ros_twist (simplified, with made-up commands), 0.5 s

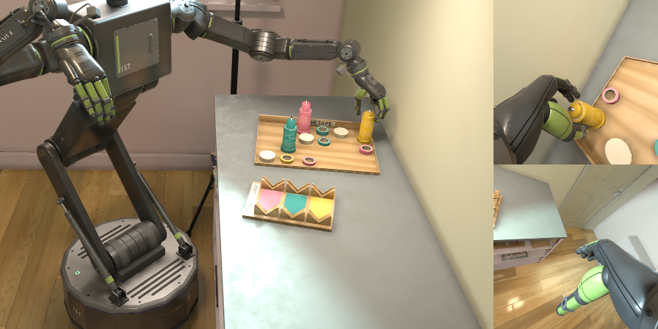R 375 -360 413, 0 0 -100, 100 0 0, 96, tips 15 -12 123, 21 106 124, 4 106 125, -13 107 122, -28 104 102. L 578 572 108, 1 0 -100, -98 -18 -1, 52, tips 15 -13 125, 24 -80 125, 7 -80 125, -10 -41 65, -21 -39 59. Base. Camera 1393 -1064 1081, -52 65 -56, 75 65 5

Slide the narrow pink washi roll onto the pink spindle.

right_twist: {linear: {x: 0.000, y: 0.000, z: 0.000}, angular: {x: 0.00, y: 0.00, z: 0.00}}
right_gripper: {position: 0.096}
right_thumb: {thumb_x: 0.000, thumb_y: 0.000, thumb_z: 0.000}
right_index: {index_x: 0.000, index_y: 0.000, index_z: 0.000}
right_middle: {middle_x: 0.000, middle_y: 0.000, middle_z: 0.000}
right_ring: {ring_x: 0.000, ring_y: 0.000, ring_z: 0.000}
right_little: {little_x: 0.000, little_y: 0.000, little_z: 0.000}
left_twist: {linear: {x: 0.040, y: -0.025, z: 0.070}, angular: {x: 0.01, y: -0.07, z: 0.06}}
left_gripper: {position: 0.053}
left_thumb: {thumb_x: 0.000, thumb_y: 0.000, thumb_z: 0.000}
left_index: {index_x: 0.000, index_y: 0.000, index_z: 0.000}
left_middle: {middle_x: 0.000, middle_y: 0.000, middle_z: 0.000}
left_ring: {ring_x: 0.000, ring_y: 0.002, ring_z: 0.001}
left_little: {little_x: 0.000, little_y: 0.000, little_z: 0.000}
cmd_vel: {linear: {x: 0.000, y: 0.000}, angular: {z: 0.000}}
